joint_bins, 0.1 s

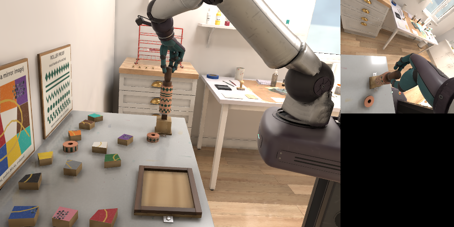R joints -29 53 -73 86 18 62 69, 524 -228 263, 0 2 -100, -26 -96 -2, 30, tips 15 24 124, 24 70 125, 7 69 124, -10 42 57, -22 41 51. Torso joints 714. Base. Camera 191 792 453, 27 -91 -33, -94 -32 9

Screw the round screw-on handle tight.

136 107 144 141 124 100 89 83 128 128 128 128 128 128 128 128 129 128 126 132 129 127 132 128 128 128 128
